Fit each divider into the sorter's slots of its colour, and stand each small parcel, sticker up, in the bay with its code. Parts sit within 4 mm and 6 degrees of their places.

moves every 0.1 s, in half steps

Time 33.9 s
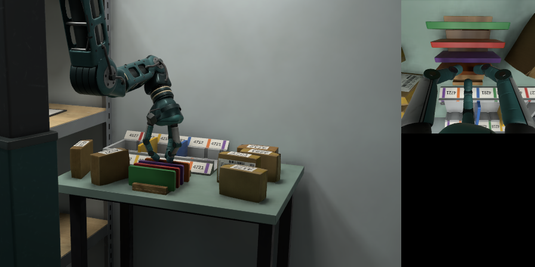C512 R477594605500600500435500576026t500479653i518511652m481511653e438534559

R511504495500502500500
R508510496
R503516500
R500516500
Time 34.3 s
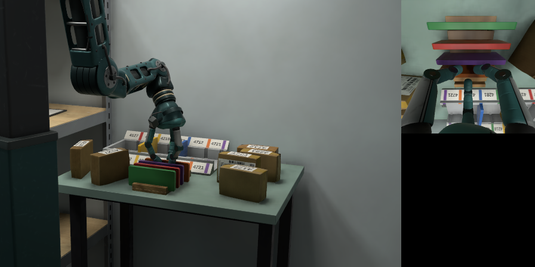C512 R479596605500600500436500576026t500479653i518511652m481511653e439534559

R500510500
R500506500
hold
hold
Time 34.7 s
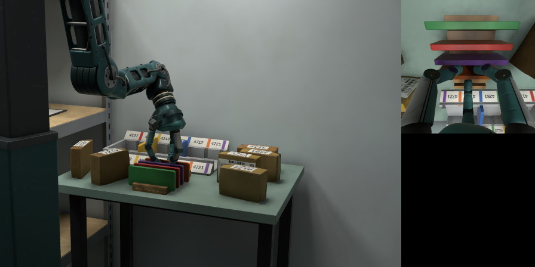C512 R479598605500600500435500576026t500479653i518511652m481511653e439534559

hold
Rt500506500i495497500m505497500
R498500499i491495500m509495500
Rt500506500i496498500m505497500
Rt500506500i495497500m506497500
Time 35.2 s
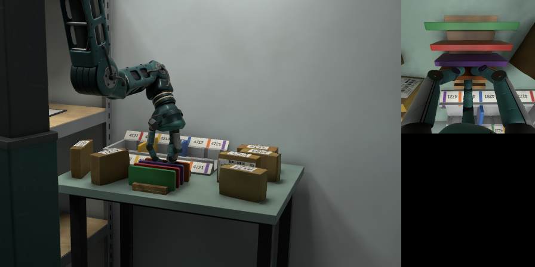C512 R478598604500600500435500576016t500484653i514508653m486508653e439534559

Rt500504498i495497497m506497497
Rt500509495i487493493m514492492
R500500500t500513492i482490488m521488486
Rt500513493i483490489m521488486
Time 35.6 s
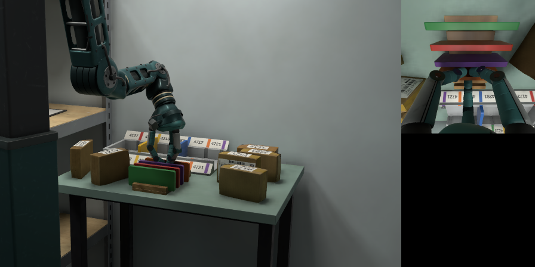C512 R478598604500600500435500576008t500490650i509505651m486508653e439534559

Rt500511494
R500498497i486492490
R500488497i486492490m522487485
R500472497500498500500
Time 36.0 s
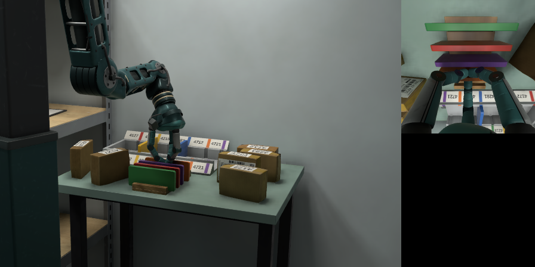C512 R478597604500600500435500576005t500492649i507504650m485508653e439535558

R504460505500492500500
R510456517500482500500
R516460529501472498500
R520470537503464500500
